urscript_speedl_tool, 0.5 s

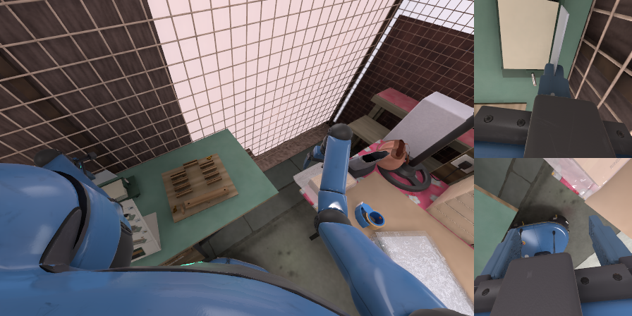R 369 677 440, 0 100 0, 97 0 -24, 94. L -685 712 409, -13 97 23, -50 -26 83, 1. Base. Camera 903, 0 81 59, 100 0 0

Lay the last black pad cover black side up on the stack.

speedl(in_tool([0.000, 0.000, 0.000, 0.00, 0.00, 0.00]), a=5) # right
rq_move(0) # right
speedl(in_tool([0.003, -0.008, 0.025, 0.01, 0.01, -0.01]), a=5) # left
rq_move(255) # left
set_base([0.000, 0.000, 0.000])
